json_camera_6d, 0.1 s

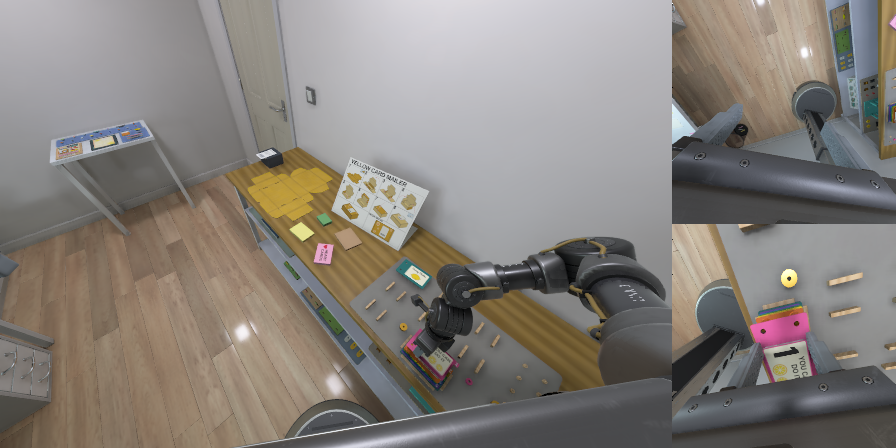R 262 356 664, 0 70 72, 76 -46 45, 60. L -501 61 290, 0 70 72, 99 -9 9, 110. Base. Head -7 46. Camera 821, 0 -70 -72
{"right": {"position": [0.262, 0.356, 0.664], "rotation": [-0.647, -0.548, 0.531, 0.763, -0.465, 0.449], "gripper": 0.060}, "left": {"position": [-0.501, 0.061, 0.290], "rotation": [-0.124, -0.713, 0.690, 0.992, -0.089, 0.086], "gripper": 0.110}, "base": [0.000, 0.000, 0.000], "head": [-0.124, 0.802]}

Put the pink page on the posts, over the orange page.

{"right": {"position": [0.262, 0.359, 0.667], "rotation": [-0.646, -0.548, 0.531, 0.763, -0.464, 0.449], "gripper": 0.058}, "left": {"position": [-0.502, 0.061, 0.290], "rotation": [-0.124, -0.713, 0.690, 0.992, -0.090, 0.086], "gripper": 0.110}, "base": [0.000, 0.000, 0.000], "head": [-0.123, 0.802]}
